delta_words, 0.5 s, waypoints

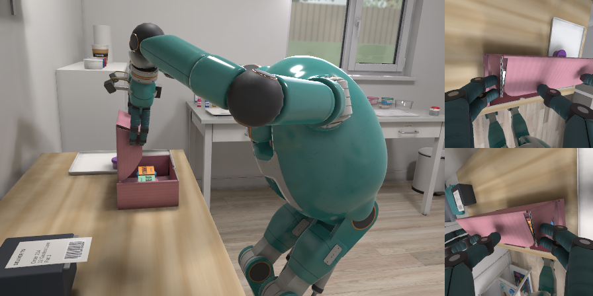R -247 200 1038, -1 83 -56, -7 55 83, 59, tips 0 -36 145, 12 40 147, -12 40 147. L -203 207 889, -21 90 37, -19 -41 89, 58, tips 0 36 145, 12 -39 147, -12 -38 147. Base. Camera 402, 1 27 96, 100 -4 0

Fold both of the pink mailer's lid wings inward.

R left 11 up 4 away 4 tipnear 4 cw 12 tipright 6 open 12t500491500i500504500m500505500 L down 1 tipaway 0 close 1t500501500i500502499m500501500 B500500500
